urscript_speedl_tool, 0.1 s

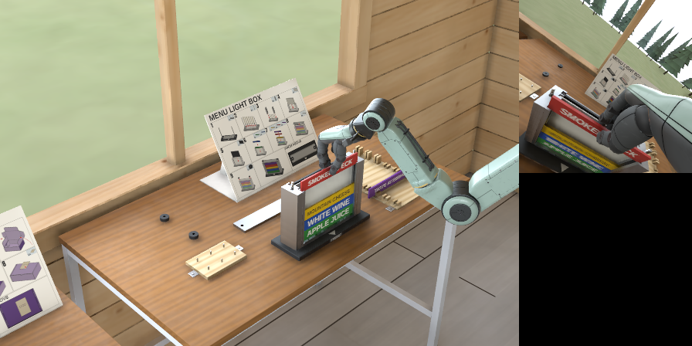R 198 1106 1848, -7 100 6, -65 -9 76, 1, tips 19 45 148, 31 64 150, 8 66 149, -14 52 68. Base. Camera 1344, 0 52 85, 100 1 0

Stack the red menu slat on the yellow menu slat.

speedl(in_tool([0.000, 0.002, 0.009, 0.00, 0.00, 0.00]), a=5)
rq_move(255)
set_thumb([0.000, 0.000, 0.000])
set_index([0.000, 0.000, 0.000])
set_middle([0.000, 0.000, 0.000])
set_ring([0.000, 0.000, 0.000])
set_base([0.000, 0.000, 0.00])
